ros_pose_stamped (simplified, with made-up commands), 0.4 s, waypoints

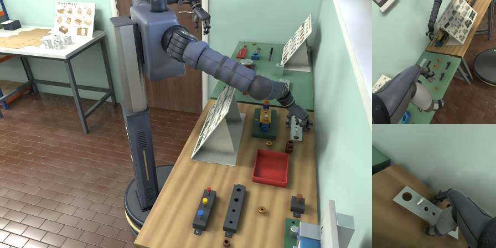R 591 -350 815, 0 1 -100, 78 -63 0, 66, tips 15 6 125, 24 87 125, 6 87 125, -10 40 66, -21 39 60. L 417 399 1094, 0 0 -100, -33 94 0, 57, tips 15 -11 124, 24 -82 125, 6 -83 126, -10 -40 66, -21 -40 59. Base. Camera -314 -1292 1672, 28 78 -56, 93 -36 -4
right_pose: {position: {x: 0.5915, y: -0.3499, z: 0.8146}, orientation: {x: -0.902, y: -0.431, z: -0.003, w: 0.002}}
right_gripper: {position: 0.0661}
right_thumb: {thumb_x: 0.0146, thumb_y: 0.0062, thumb_z: 0.1246}
right_index: {index_x: 0.0236, index_y: 0.0873, index_z: 0.1252}
right_middle: {middle_x: 0.0063, middle_y: 0.0874, middle_z: 0.1250}
right_ring: {ring_x: -0.0098, ring_y: 0.0404, ring_z: 0.0662}
right_little: {little_x: -0.0214, little_y: 0.0386, little_z: 0.0599}
left_pose: {position: {x: 0.4175, y: 0.3994, z: 1.0938}, orientation: {x: -0.168, y: 0.986, z: -0.001, w: 0.001}}
left_gripper: {position: 0.0566}
left_thumb: {thumb_x: 0.0153, thumb_y: -0.0108, thumb_z: 0.1245}
left_index: {index_x: 0.0237, index_y: -0.0822, index_z: 0.1253}
left_middle: {middle_x: 0.0063, middle_y: -0.0826, middle_z: 0.1255}
left_ring: {ring_x: -0.0097, ring_y: -0.0401, ring_z: 0.0658}
left_little: {little_x: -0.0211, little_y: -0.0396, little_z: 0.0592}
base: {forward: 0.0000, left: 0.0000, turn_left: 0.000}

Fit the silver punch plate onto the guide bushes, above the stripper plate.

right_pose: {position: {x: 0.5912, y: -0.3491, z: 0.8141}, orientation: {x: -0.902, y: -0.432, z: -0.003, w: 0.002}}
right_gripper: {position: 0.0577}
right_thumb: {thumb_x: 0.0146, thumb_y: 0.0102, thumb_z: 0.1246}
right_index: {index_x: 0.0236, index_y: 0.0813, index_z: 0.1252}
right_middle: {middle_x: 0.0063, middle_y: 0.0827, middle_z: 0.1250}
right_ring: {ring_x: -0.0099, ring_y: 0.0402, ring_z: 0.0654}
right_little: {little_x: -0.0212, little_y: 0.0386, little_z: 0.0599}
left_pose: {position: {x: 0.4172, y: 0.3995, z: 1.0938}, orientation: {x: -0.168, y: 0.986, z: -0.001, w: 0.001}}
left_gripper: {position: 0.0564}
left_thumb: {thumb_x: 0.0153, thumb_y: -0.0111, thumb_z: 0.1245}
left_index: {index_x: 0.0237, index_y: -0.0824, index_z: 0.1253}
left_middle: {middle_x: 0.0062, middle_y: -0.0829, middle_z: 0.1255}
left_ring: {ring_x: -0.0098, ring_y: -0.0402, ring_z: 0.0654}
left_little: {little_x: -0.0209, little_y: -0.0396, little_z: 0.0593}
